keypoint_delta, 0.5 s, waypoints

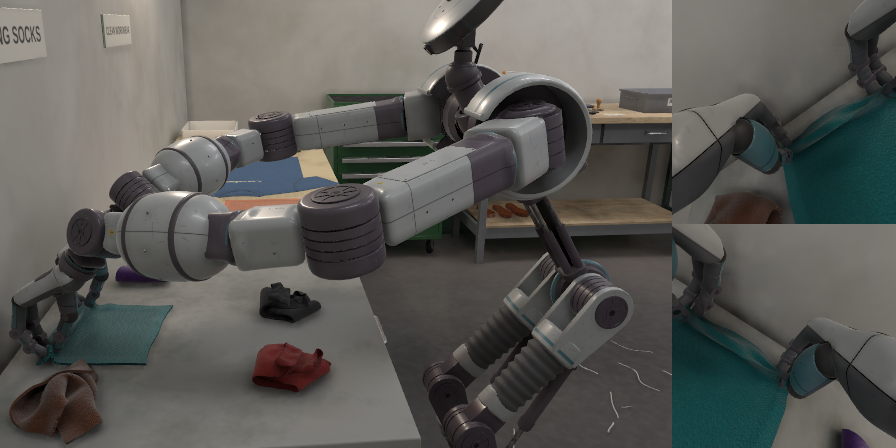R -530 562 1233, -3 100 0, -99 -3 -12, 1, tips 21 50 151, 30 72 154, 6 71 153. L -518 561 1037, -2 100 0, 100 2 2, 0, tips 24 -50 151, 30 -72 154, 6 -70 153. Base. Camera 1394, 0 30 95, 100 -1 0

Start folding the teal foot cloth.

R526472502469499497479496498t501508498i500492498m500496499 L526472500472500501472495501t499491497i499511497m500504499
